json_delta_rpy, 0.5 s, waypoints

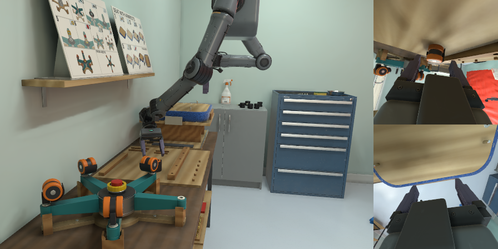R 170 -330 312, 0 0 -100, 0 -100 0, 94. L 345 301 77, -30 65 -70, -91 -42 0, 74. Base. Camera 18 1605 474, 13 -97 -19, -99 -14 3

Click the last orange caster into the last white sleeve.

{"right": {"position": {"x": -0.1, "y": 0.2, "z": -0.1}, "rotation": {"roll": 0.1, "pitch": 0.0, "yaw": 0.0}}, "left": {"position": {"x": -15.1, "y": 30.9, "z": -34.9}, "rotation": {"roll": -0.4, "pitch": -0.1, "yaw": -0.1}}, "base": {"forward": 0.1, "left": 0.2, "turn_left": 0.0}}
